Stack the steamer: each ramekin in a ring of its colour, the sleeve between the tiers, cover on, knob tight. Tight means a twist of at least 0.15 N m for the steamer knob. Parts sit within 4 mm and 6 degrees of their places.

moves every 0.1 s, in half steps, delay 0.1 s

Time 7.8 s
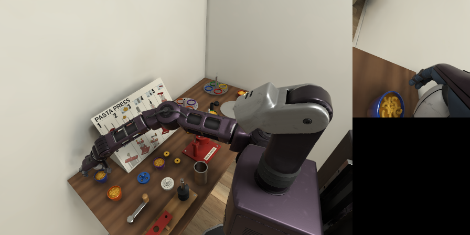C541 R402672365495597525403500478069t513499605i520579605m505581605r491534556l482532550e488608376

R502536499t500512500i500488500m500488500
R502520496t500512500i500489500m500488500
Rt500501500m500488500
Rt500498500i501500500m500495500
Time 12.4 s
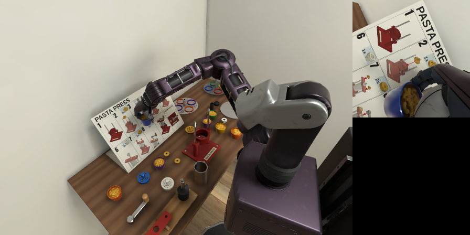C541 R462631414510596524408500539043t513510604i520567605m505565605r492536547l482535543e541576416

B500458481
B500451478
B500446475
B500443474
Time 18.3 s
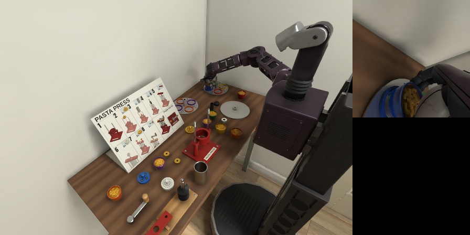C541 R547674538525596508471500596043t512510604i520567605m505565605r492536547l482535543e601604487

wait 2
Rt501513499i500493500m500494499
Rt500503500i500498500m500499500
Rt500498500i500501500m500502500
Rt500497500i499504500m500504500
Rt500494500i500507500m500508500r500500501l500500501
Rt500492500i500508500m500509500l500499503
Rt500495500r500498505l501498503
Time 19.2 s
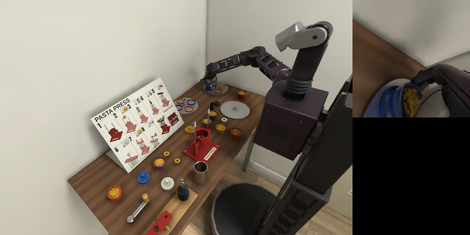C541 R547674538525596508471500596054t512505605i520573606m505572606r492536548l482535543e601604487

Rt501499500i500502500r500499503l500499503
Rr500497504
Rr500498503l500500501
Rl500500501
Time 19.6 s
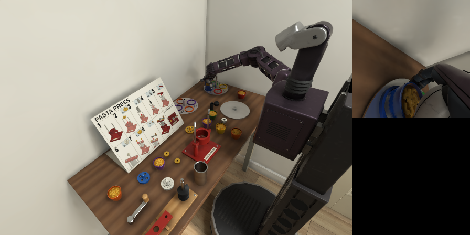C541 R547674538525596508471500596061t513502605i520576606m505576606r492533552l482533546e601604487

Rr500501503l501499504
hold
R500492497t500497500i500503500m500503500
R500474497
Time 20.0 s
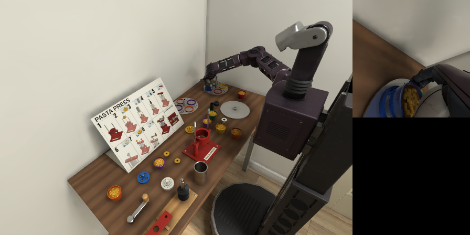C541 R547674538525596508471500596061t513502605i520576606m505577606r492534555l482532550e601604487

R499460496
R499460488498498501500
R498468474500492503500i500501500
R495478446499482506500
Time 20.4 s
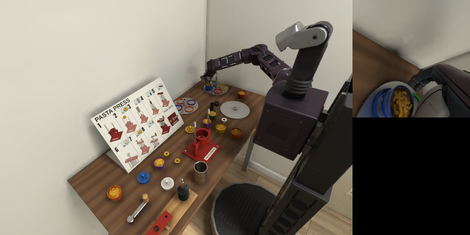C541 R547666536524597508468500595067t513499605i520579606m505579605r492534556l482532550e605600487

R492484423498474507500
R490486410496468508500e544482499
R488488401493464508500e542488499
R489490398493464508500e539496498
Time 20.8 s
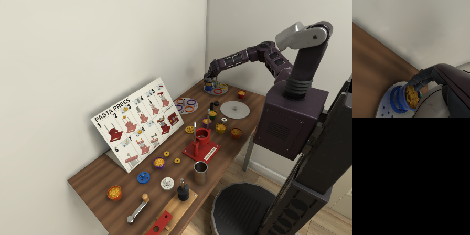C541 R545663517516598510447500585067t513499605i520580606m505579605r492534556l482532550e614597488

R489492398493464508500e536498498
R489494398493464508500e526500498
R489494398492464506500e519498498
R490496397492464506500
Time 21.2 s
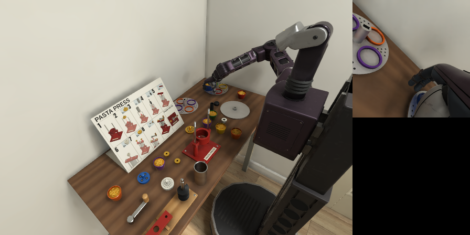C541 R542662498509599510429499570067t513499605i520580606m505579605r492534556l482532550e620597487

R492498396490464507500
R495502394489464506500
R497506397491464504500
R498506404491466504500e490502500
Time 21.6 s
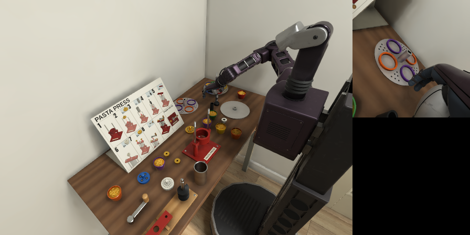C541 R541662473502600504411500546067t513499605i520580606m505579605r492534556l482532550e621598487

R500508417491472502500
R502512446494482502500
R501514472496490501500
hold
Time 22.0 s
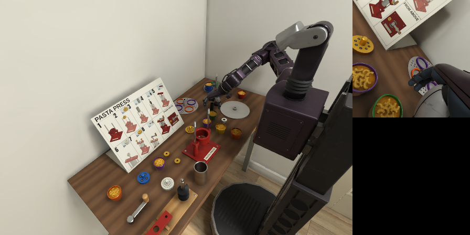C541 R541664461500600500405500532067t513499605i520580606m505579605r492534556l482532550e618599488

hold
hold
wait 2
R499502498
hold
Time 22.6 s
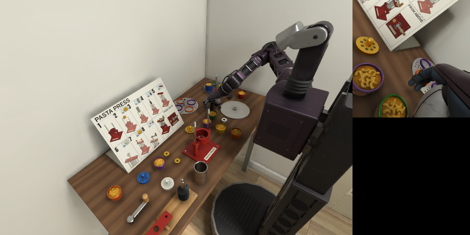C541 R541665460500600499405500531067t513499605i520580606m505579605r492534556l482532550e618600488

hold
R500512500
R500526500
R499538498
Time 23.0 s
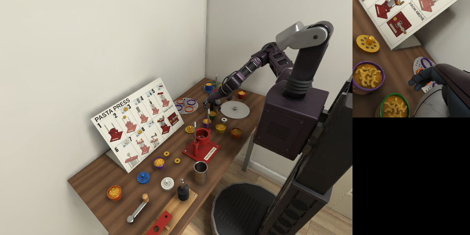C541 R541668461500600499405500531067t513499605i520580606m505579605r492534556l482532550e618601488

R499544496t500506500i500495500m500494500
R500538497t500512500i500489500m500488500
R502528499t500512500i500489500m500488500
R500514497t500511500i500490500m500488500
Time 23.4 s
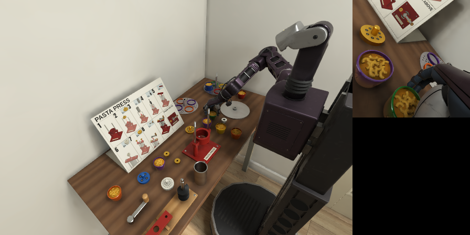C541 R541676461500600499405500531049t513508605i520570606m505569606r492534556l482532550e616607488

Rt500496500i500490500m500498500
R499500498t500505500i499499500m500498499r500500499l500500499
Rt501514498i499498499m500495498r500500497l500500498
Rt501523497i499497499m500493498
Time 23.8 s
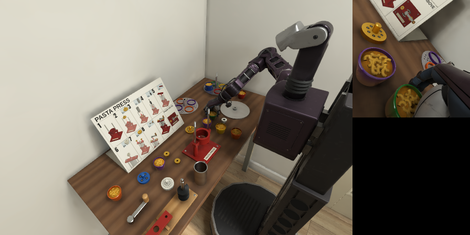C541 R541676461500600499405500531046t513508605i520568606m505567605r492534555l482532549e616607488

Rt501519497i499494499l501500498
R499496498t501519497i499490499m500488498r500500498l501500498
R498478504r500500498e504478499
R496456511r500500498l500500498
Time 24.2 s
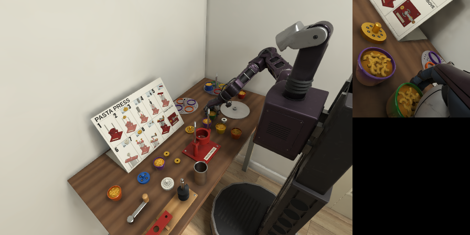C541 R541675461500600499405500531044t513511604i520568605m505567605r492534552l483533547e616605488

R492430519r499500498l500500498
R488414531
R488414551500502500500t500519497r500500498l500501498
R493426570502504499500
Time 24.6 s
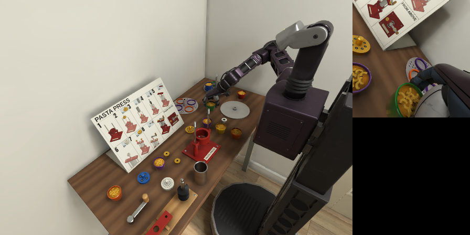C541 R539658469500600499405500532044t513510604i520568605m505567606r492534550l482533545e621596487

R495448586502506499500
R498466597501508502500r500501499l500501499
R501482602501510502500e516494495
R503490603500510500500
